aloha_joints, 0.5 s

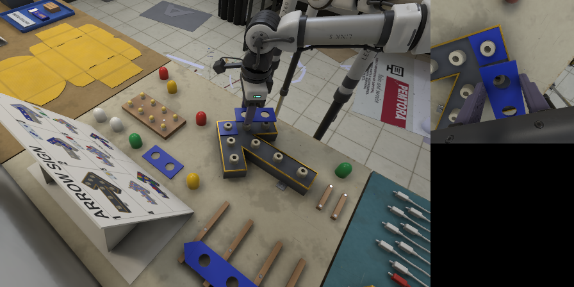R joints -67 102 97 138 86 76 -23, 561 -7 92, 0 0 -100, -74 -68 0, 51. Torso joints 645. Base. Camera 977 205 548, -48 -36 -80, -64 77 4
[-1.173, 1.787, 1.688, 2.415, 1.508, 1.330, -0.394, 0.46, 0.645, 0.000, 0.000, 0.000]

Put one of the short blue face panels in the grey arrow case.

[-1.192, 1.776, 1.734, 2.411, 1.548, 1.315, -0.436, 0.36, 0.645, 0.000, 0.000, 0.000]
